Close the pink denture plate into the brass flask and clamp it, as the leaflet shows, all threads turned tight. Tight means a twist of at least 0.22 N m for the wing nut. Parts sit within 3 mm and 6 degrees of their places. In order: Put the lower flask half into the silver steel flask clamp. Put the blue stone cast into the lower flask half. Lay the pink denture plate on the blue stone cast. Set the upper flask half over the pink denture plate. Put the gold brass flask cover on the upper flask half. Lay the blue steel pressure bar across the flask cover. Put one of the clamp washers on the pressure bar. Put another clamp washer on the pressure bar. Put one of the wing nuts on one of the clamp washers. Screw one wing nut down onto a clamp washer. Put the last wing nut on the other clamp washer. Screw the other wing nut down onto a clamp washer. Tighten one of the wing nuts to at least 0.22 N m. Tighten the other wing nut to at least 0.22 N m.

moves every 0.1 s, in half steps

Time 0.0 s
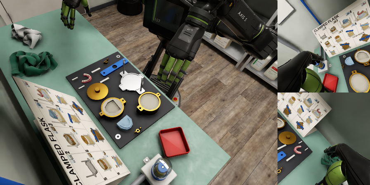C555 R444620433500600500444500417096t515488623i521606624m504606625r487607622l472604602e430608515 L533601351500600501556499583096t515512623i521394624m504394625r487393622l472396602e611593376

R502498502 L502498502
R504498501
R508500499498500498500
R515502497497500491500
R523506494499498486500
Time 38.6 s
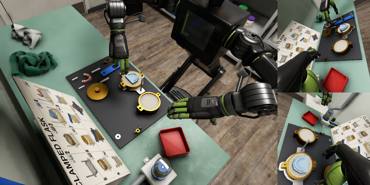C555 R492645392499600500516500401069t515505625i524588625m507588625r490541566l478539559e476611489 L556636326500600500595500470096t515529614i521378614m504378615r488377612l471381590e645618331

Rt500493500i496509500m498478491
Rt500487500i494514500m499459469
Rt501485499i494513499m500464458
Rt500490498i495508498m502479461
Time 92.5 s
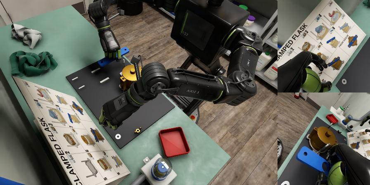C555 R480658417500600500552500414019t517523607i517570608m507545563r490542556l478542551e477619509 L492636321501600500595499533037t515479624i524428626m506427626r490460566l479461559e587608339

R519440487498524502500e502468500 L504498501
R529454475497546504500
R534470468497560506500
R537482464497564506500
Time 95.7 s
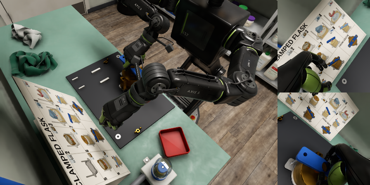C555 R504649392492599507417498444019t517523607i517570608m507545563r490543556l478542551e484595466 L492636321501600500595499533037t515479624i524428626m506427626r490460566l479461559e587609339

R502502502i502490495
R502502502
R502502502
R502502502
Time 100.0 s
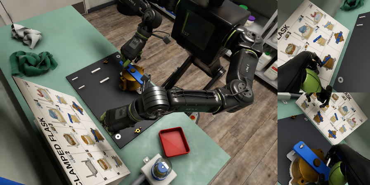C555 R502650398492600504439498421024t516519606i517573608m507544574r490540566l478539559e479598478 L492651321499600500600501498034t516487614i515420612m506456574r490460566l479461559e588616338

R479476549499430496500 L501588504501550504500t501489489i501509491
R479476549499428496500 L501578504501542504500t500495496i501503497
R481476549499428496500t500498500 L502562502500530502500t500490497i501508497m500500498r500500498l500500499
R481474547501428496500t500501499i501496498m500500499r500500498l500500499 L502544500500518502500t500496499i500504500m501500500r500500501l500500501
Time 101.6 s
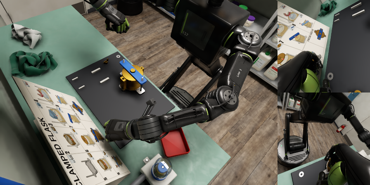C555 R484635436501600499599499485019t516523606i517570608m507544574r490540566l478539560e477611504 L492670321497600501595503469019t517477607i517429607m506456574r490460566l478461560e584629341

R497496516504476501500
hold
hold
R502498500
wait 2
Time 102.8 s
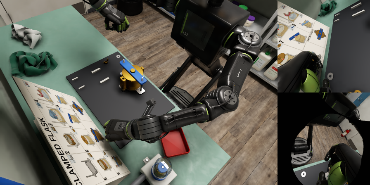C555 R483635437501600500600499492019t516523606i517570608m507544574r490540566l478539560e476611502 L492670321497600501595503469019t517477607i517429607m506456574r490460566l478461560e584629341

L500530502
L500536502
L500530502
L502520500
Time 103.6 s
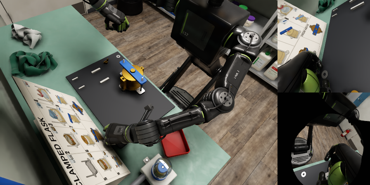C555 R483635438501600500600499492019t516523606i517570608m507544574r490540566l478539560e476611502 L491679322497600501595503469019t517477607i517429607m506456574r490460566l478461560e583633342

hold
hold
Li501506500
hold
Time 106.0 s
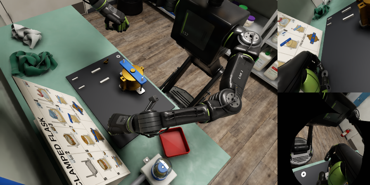C555 R483635437501600500600499492019t516523606i517570608m507544574r490540566l478539560e476611502 L495670330498600501592503460007t518470607i518439609m507455563r490458556l478458551e587631339

L534448581500524500500e534486482
L537446588502526498500
L537446588502528498500
L537450590502528500500
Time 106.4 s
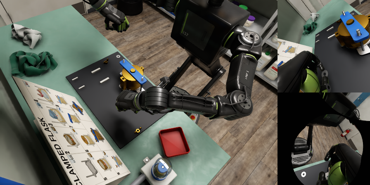C555 R483635437501600500600499492019t516523606i517570608m507544574r490540566l478539560e476611502 L502659349498600502582502442007t518470607i518439609m507455563r490458556l478458551e594628335

L538454592502528500500
L540458593502528498500
L540460593502528498500
L535464588502528498500e491484503
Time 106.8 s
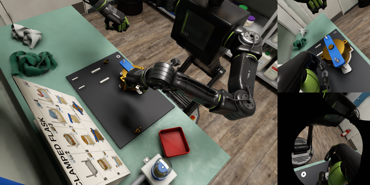C555 R483635437501600500600499492019t516523606i517570608m507544574r490540566l478539560e476611502 L510651369499600503568503427007t518470607i518439609m507455563r490458556l478458551e595626335

L531470577500524498500
L523488553500516500500
L515502531502510500500
L508506512
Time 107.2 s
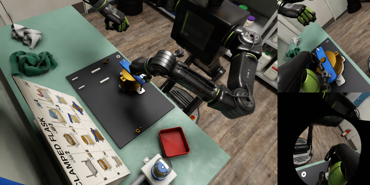C555 R483635438501600500600499492019t516523606i517570608m507544574r490540566l478539560e476611502 L514649380500600503559503420007t518470607i518439609m507455563r490458556l478458551e594625335

hold
hold
L502498500
Lt499496497
hold
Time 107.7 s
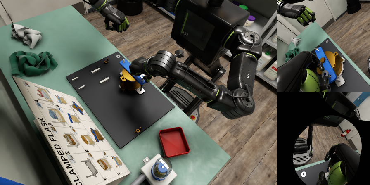C555 R483635438501600500600499492019t516523606i517570608m507544574r490540566l478539560e476611502 L514649380500600504559503420007t518470607i518439609m507455563r490458556l478458551e594625335

hold
L502502500
L502506500
L502508500
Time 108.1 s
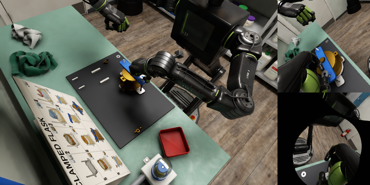C555 R483635438501600500600499492019t516523606i517570608m507544574r490540566l478539560e476611502 L514651380500600504559503420007t518470607i518439609m507455563r490458556l478458551e594626335

L502506498498500502500
L502506498
L504504501
L504504501
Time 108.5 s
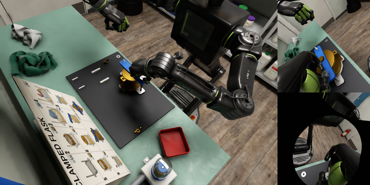C555 R483635438501600500600499492019t516523606i517570608m507544574r490540566l478539560e476611502 L514652380499600503559503420007t518470607i518439608m507455563r490458556l478458551e594626335

L502504500
hold
L502500500
hold
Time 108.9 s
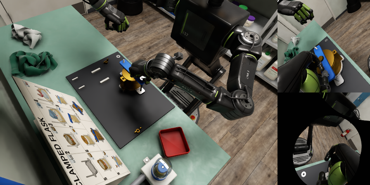C555 R483635438501600500600499492019t516523606i517570608m507544574r490540566l478539560e476611502 L514653380499600503559503420007t518470607i518439608m507455563r490458556l478458551e594627335

hold
L502504500
L502508500
L502512498
L502512498t499497498i501506497
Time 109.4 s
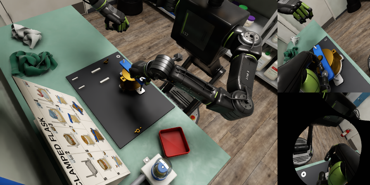C555 R483635438501600500600499492019t516523606i517570608m507544574r490540566l478539560e476611502 L514654379499600503559503420007t518470607i518439608m507455563r490458556l478458551e594628335

Lt499499499i500502499
L502500500t500501500i500499500
Lt500504501i500497500
Lt500506501i499494500
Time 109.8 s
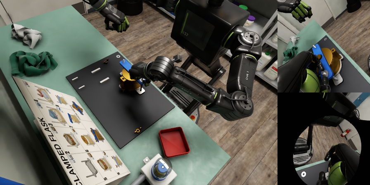C555 R483635437501600500600499492019t516523606i517570608m507544574r490540566l478539560e476611502 L514656379499600503559503420009t517471607i518438608m507455563r490458556l478458551e595629335

Lt500506501i499492500m500501505r500500503l500502503
Lm500502507r500501504l500501503
Lt500502499i500497499m500502508r500500505l500501504
Lt499500498m500500506r500500504
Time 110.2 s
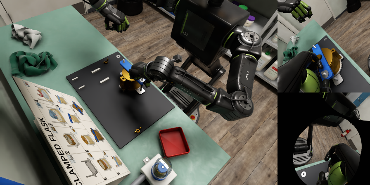C555 R483635438501600500600499492019t516523606i517570608m507544574r490540566l478539560e476611502 L514656379499600503559502420018t517477608i517431608m507457570r490458560l478459554e595629335

Lm500499504r500500504l501502504
R502500500 L504496499r500500502
R502512500 L503484496500498500500r500500502l501501503
R504528501 L502470490500494500500m500500501
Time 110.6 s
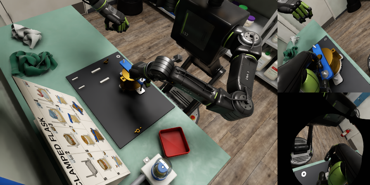C555 R483637437501600500600499492019t516523606i517570608m507544574r490540566l478539560e476612502 L514655379500600503560502420018t517476606i517431607m507456574r490458564l479461558e595628335

R504548501498498498500 L501466470500482500500r500501501
R502566500 L501468447500468500500r500501501
R502578498498500498500 L499466427500456500500
R504584499498500498500e500532510 L499462413500450500500r500501501
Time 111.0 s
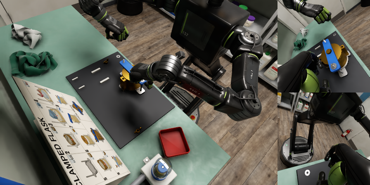C555 R483651437502600499600498492019t516523606i517570608m507544574r490540566l478539560e476618505 L514648368499600502576502435018t517476606i517431607m507456574r490459565l479461559e599624333

R504580501498500498500e501528506 L500462407498446500500
R502570500498500498500e501526504 L499462404498442500500
R502552500e500518500 L499468404498442500500
R502532502 L499472404498442500500
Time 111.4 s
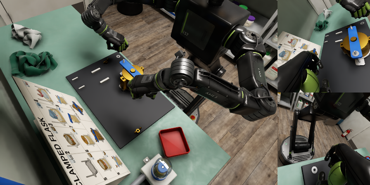C555 R483666437504600499600496492019t516523606i517570608m507544574r490540566l478539560e476623506 L513640347499600501596501472018t516476606i517431607m507456574r490460566l479461559e606618331

R502514502500500500500 L500478411498446500500e513478498
L498480422498454500500e504476501
L498486443500466500500
R502498500 L500490464500476500500
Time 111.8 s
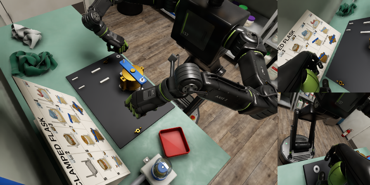C555 R483668437504600499600496492019t516523606i517570608m507544574r490540566l478539560e477624506 L512637330499600501600500507018t516476606i517431607m507456574r490460566l479461559e608614331

L501492482498488500500
hold
hold
hold
hold
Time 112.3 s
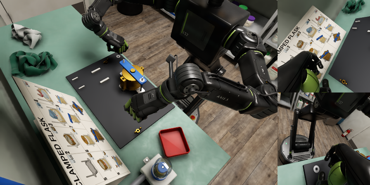C555 R483668437504600499600496493019t516523606i517570608m507544574r490540566l478539560e477624506 L512636328500600500599500512018t516476606i517431607m507456574r490460566l479461559e607613331

R502510500
R504522501
R504530501500500498500
R504530503
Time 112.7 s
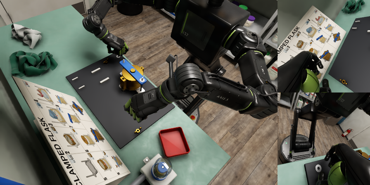C555 R484673437505600499600495493019t516523606i517570608m507544574r490540566l478539560e477626506 L512636328500600500599500512018t516476606i517431607m507456574r490460566l479461559e607613331

R504524503
R504520501
R502512500
R502506500
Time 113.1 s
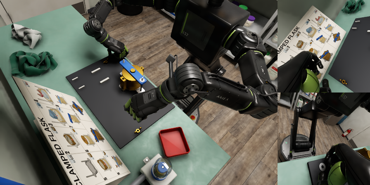C555 R484677437505600499600495492019t516523606i517570608m507544574r490540566l478539560e477628506 L512636328500600500599500512018t516476606i517431607m507456574r490460566l479461559e607613331

R502502500
hold
Rt501504500i501495500
hold
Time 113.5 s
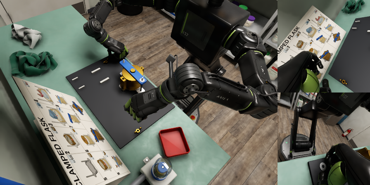C555 R484678437505600499600495492016t517525606i517568608m507544574r490540566l478539560e477628506 L512636328500600500599500512018t516476606i517431607m507456574r490460566l479461559e607613331

Rt501504500
Rt500503500i500495500 L502498500
Ri500495500
Rt500502500i500495500
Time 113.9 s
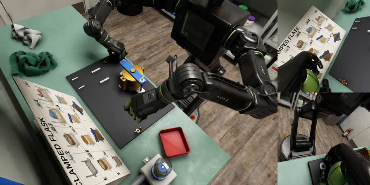C555 R484678437505600499600495492009t517529606i518562608m507544574r490540566l478539560e477628506 L512636328500600500599500512018t516476606i517431607m507456574r490460566l479461559e607613331

Rt500503500i500495500
Rt500503500i500495500
Rt501500500i500499499
Rt501503498i501497497m500500498r500500498l501500498
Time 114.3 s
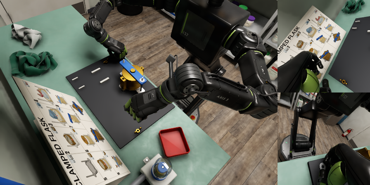C555 R484678437505600499600495492008t518529607i518560608m507544574r490540566l478539560e477628506 L512636328500600500599500512018t516476606i517431607m507456574r490460566l479461559e607613331

Rt500505497i501494496m500500497r500500497l501500497
Rm500500497
Rm500500497r500500497l501500497
Rm500500497r500500497
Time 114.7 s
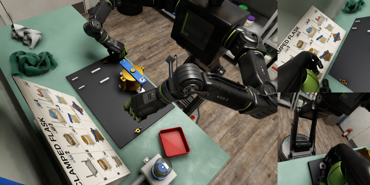C555 R484678437505600499600495492007t518531607i518561608m507544571r490540562l479539556e477628506 L512636328500600500599500512018t516476606i517431607m507456574r490460566l479461559e607613331

Rm500500497l501500498
Rm500500497r500500497l500500498
hold
Rm500500497r500500497l500500498
hold
R502496500m500500497r500501498l500501498
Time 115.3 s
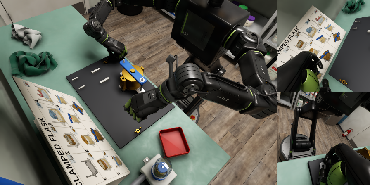C555 R484678437505600499600495492007t518531607i518561608m507544566r491540558l479539553e477628506 L512636328500600500599500512018t516476606i517431607m507456574r490460566l479461559e607613331

R502484498
R505468493
R508454477m500501498r499501499l500501499
R513442460
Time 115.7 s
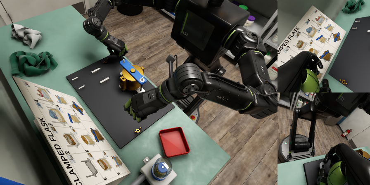C555 R484672435505600499600495492007t518531607i518561608m507544564r490541557l479540552e476626504 L512636328500600500599500512018t516476606i517431607m507456574r490460566l479461559e607613331

R518432446e493472450
R520424434502502500500r500502499l500501500e493464436
R521424427
R524430423
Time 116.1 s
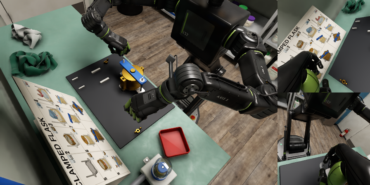C555 R488657421505600500600495492007t518531607i518561608m507545562r490543556l478542551e475620491 L512636328500600500599500512018t516476606i517431607m507456574r490460566l479461559e607613331

R526438425500500502500
R522454433
R517478450
R509500471
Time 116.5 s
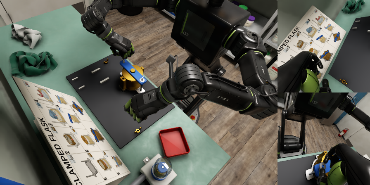C555 R492647407505600500600495492007t518531607i518561608m507545562r490543556l478542551e477615476 L512636328500600500599500512018t516476606i517431607m507456574r490460566l479461559e607613331

R504506491
R502502500
hold
hold
